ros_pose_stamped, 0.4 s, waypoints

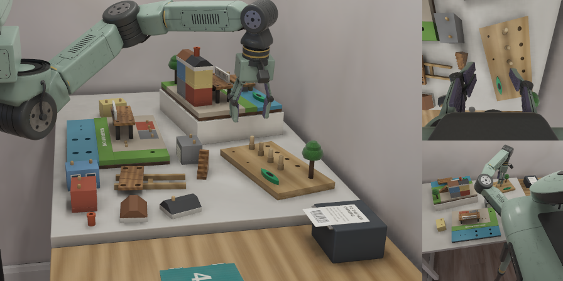R 760 33 157, -1 15 -99, 100 0 -1, 69. Base. Camera 336 -1395 645, 21 91 -36, 98 -22 2
pose: {position: {x: 0.7605, y: 0.0329, z: 0.1568}, orientation: {x: -0.706, y: -0.705, z: -0.048, w: 0.055}}
gripper: {position: 0.0688}
base: {forward: 0.0000, left: 0.0000, turn_left: 0.000}

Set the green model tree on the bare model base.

pose: {position: {x: 0.8851, y: -0.0791, z: 0.1530}, orientation: {x: -0.704, y: -0.702, z: -0.073, w: 0.073}}
base: {forward: -0.0002, left: 0.0000, turn_left: 0.000}
